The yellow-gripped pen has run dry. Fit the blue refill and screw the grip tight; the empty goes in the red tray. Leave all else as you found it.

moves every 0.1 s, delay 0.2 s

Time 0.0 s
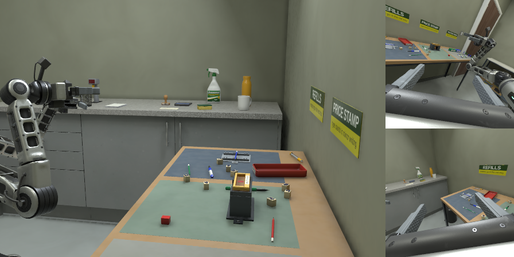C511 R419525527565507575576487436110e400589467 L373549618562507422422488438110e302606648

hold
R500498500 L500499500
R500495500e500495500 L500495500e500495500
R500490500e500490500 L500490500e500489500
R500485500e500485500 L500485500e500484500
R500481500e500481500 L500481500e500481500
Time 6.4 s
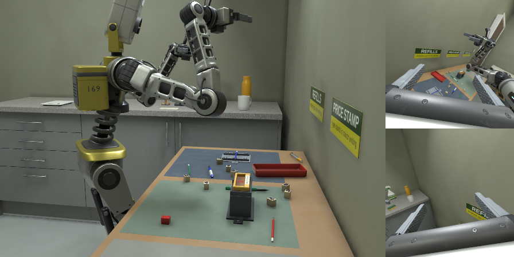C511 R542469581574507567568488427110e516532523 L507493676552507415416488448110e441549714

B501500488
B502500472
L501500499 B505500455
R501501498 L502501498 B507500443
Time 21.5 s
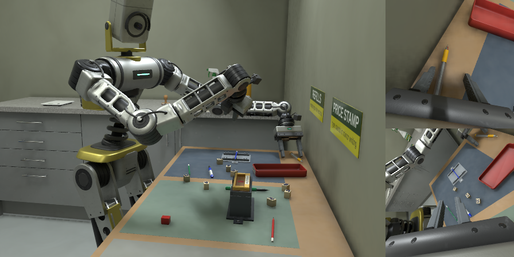C511 R532546545501562579576551459024e469546494 L602600606506582443400500490064e529551652

L500500500500500500460
L500500500500500500475
hold
hold
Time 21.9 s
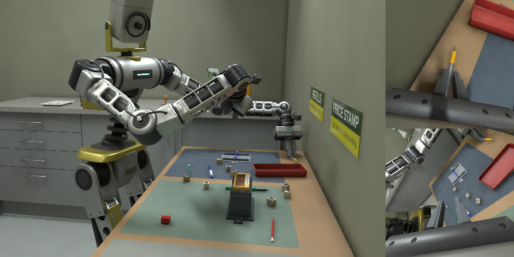C511 R532546545501562579576551459024e469546494 L602600606506582443400500490013e529551652

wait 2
R500500500501513518500 L498497500
R500500500501527535500 L496492501
R500500500501533541500 L493486502
R500499500501533542500 L488480501499500500500e491506515
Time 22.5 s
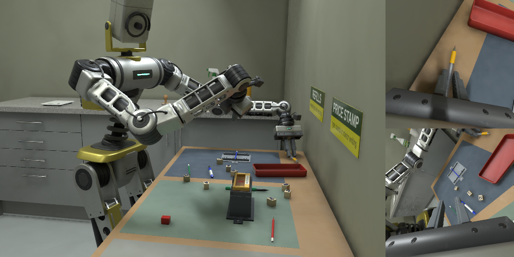C511 R532547545500561579551568447024e469546493 L602598606506582443400500490013e528551653

R500500500501533542500 L478478499497500499500
R500500500501533542500 L469478498496500498500
R500500500501533542500 L460481495493501498500
R500500500502533542500 L454484492492501498500
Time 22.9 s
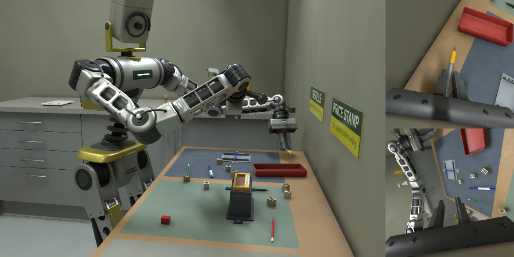C511 R532546545501562579475576440024e468545492 L593590606508580441401502490013e521555663

R500500500502533542500e500500500 L451486489491500497500e465513531
R500500500501533542500 L450486487490500496500e464512527
R500500500501532542500 L451485484489501496500e465511522
R500500500501533542500 L453484481489501496500e467511516
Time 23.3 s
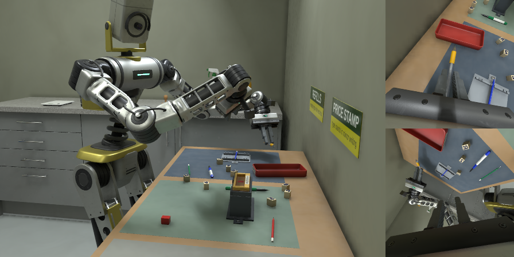C511 R532547545501562579413540470024e468544491 L572583601512572431401506489013e506560676

R500500500501533542500 L454483478488501496500
R500500500501533542500 L455482475488501496500
R500500500502533542500 L458481472487501495500
R500500500502531539500 L461480469487501495500
